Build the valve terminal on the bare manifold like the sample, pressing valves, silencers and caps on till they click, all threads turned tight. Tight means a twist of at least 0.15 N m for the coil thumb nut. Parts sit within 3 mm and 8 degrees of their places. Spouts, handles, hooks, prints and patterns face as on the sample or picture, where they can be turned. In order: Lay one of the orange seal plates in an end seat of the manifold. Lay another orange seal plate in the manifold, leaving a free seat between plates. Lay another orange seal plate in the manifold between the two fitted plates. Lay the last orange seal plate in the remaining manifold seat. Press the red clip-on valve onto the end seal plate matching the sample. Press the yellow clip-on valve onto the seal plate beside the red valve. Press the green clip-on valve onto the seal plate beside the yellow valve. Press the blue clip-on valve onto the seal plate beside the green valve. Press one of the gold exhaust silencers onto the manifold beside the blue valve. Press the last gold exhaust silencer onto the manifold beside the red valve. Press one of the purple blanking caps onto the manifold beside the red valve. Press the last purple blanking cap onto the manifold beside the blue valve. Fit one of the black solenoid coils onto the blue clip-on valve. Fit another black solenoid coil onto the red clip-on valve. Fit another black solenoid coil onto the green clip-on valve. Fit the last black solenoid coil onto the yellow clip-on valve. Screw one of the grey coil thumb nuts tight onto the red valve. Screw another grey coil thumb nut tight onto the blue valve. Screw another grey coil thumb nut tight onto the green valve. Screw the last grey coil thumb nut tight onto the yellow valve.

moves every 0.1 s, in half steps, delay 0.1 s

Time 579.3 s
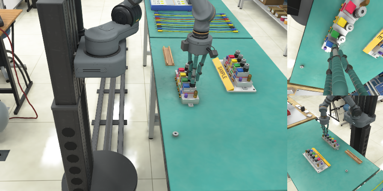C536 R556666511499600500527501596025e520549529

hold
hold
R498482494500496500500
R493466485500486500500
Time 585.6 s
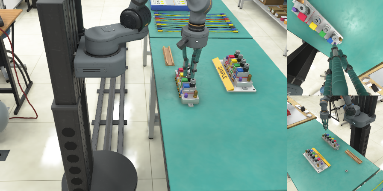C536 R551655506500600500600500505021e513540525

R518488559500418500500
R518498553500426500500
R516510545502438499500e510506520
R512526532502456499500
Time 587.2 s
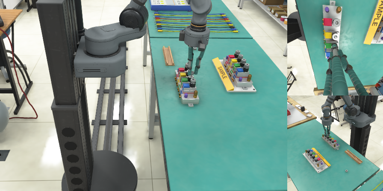C536 R556663522500600500568500573021e520543531

R500508500
hold
hold
hold
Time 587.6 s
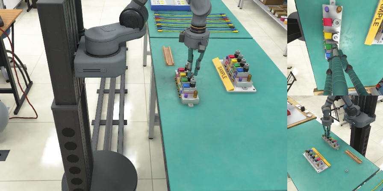C536 R556664522500600500568500573021e521543531

R502500499500524500500
R502502499500564500500
R502504499500592500500
R502504499500602500500
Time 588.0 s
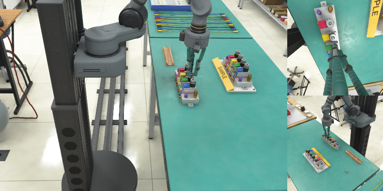C536 R556665522500600500587500549021e522544531

R502504499500606500500
R502502499500606500500
R502502499500604500500
R502502499500604500500
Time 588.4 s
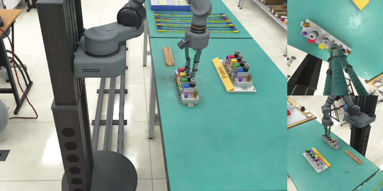C536 R556665522499600500596501474021e521544532

R502502499500606500500
R502502499500606500500
R502502499500604500500
R502504499500604500500
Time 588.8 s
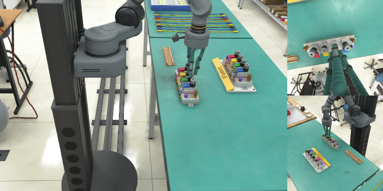C536 R556665522499600500550500413021e520545533

R502502499499604498500
R502502499499604498500
R502502499500604500500
R504504499502604499500
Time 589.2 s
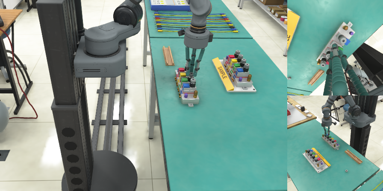C536 R556665523500600500474500403021e519546534

R502502499499604498500
R502502499499602498500
R502502499499604498500
R502502499500604500500
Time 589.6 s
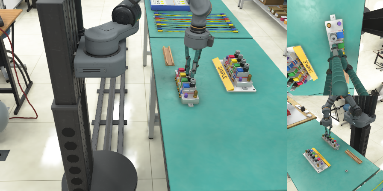C536 R556665523500600500414500449021e519547535

R502502499500604500500
R502502499499604498500
R502502499499604498500
R501502498500604500500
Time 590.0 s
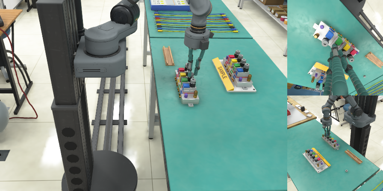C536 R556665523500600500403500524021e518547536

R501504498500604500500
R502504499500604500500
R502502499498604501500
R502502499498602501500
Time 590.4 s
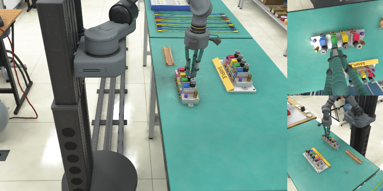C536 R556665522500600500448500585021e518548536

R502502499499604498500
R502504499500594500500
R502504499500556500500
R502502499500520500500
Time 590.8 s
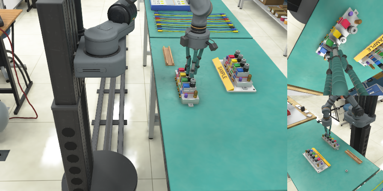C536 R556665522499600500515500599021e517549536

hold
hold
R500500500500500500500
hold
hold
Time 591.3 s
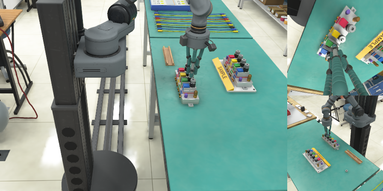C536 R556665522499600500519500598021e517549536

hold
R502500499500500500510
R502500499500500500509
hold
hold
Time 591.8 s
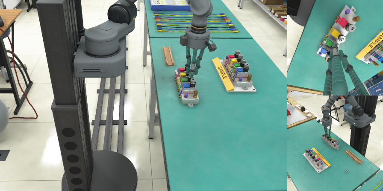C536 R556665522500600500519500598028e517549536

R498500501500494500500
R498502501500456500500
R500502500500414500500
R502502499500394500500
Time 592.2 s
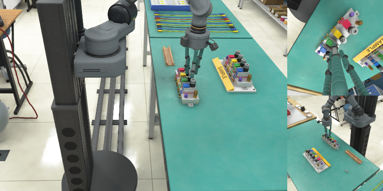C536 R556665522500600500497500600030e517549536

R500502500500390500500
R500500500500390500500
R500498500500388500500
R500500500500388500500
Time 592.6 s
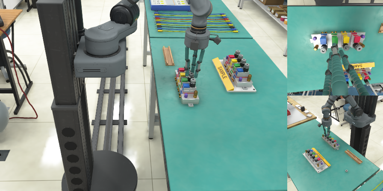C536 R556665522500600500425500566030e518548536

R500502500500388500500
R500500500500388500500
R500500500502390499500
R498500501502388499500
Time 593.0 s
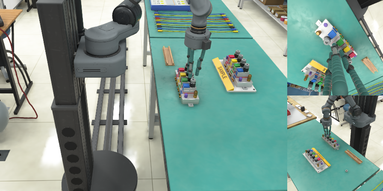C536 R556665522500600500401500488030e519547535

R500500500500388500500
R500500500500388500500e502500499
R500500500500390500500
R500500500500390500500
